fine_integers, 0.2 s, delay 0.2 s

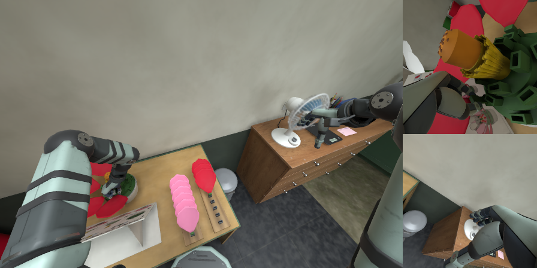R 454 -331 521, 0 0 -100, 100 0 0, 81, tips 13 -10 103, 18 89 104, 3 90 105, -11 90 102. L 377 431 146, -19 -9 -98, 47 -88 -1, 4, tips 13 -28 104, 13 -51 105, 6 -38 52, -9 -36 47. Base. Camera 136 4 825, 71 2 -71, 3 -100 0
45395,-33102,52086,-22212,-22207,27,8060,1253,-1034,10330,1776,8897,10428,330,8962,10529,-1055,8989,10218,37725,43065,14617,29878,7545,-3228,416,1278,-2790,10434,1291,-5118,10543,586,-3814,5238,-899,-3568,4665,0,0,0

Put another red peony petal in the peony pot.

45385,-33118,52083,-22207,-22202,23,8060,1251,-1032,10330,1776,8896,10428,329,8961,10529,-1056,8987,10219,37722,43024,13590,29874,7545,-3219,0,1377,-4118,9984,1570,-3623,9961,582,-3764,5267,-850,-3524,4699,0,3,-2
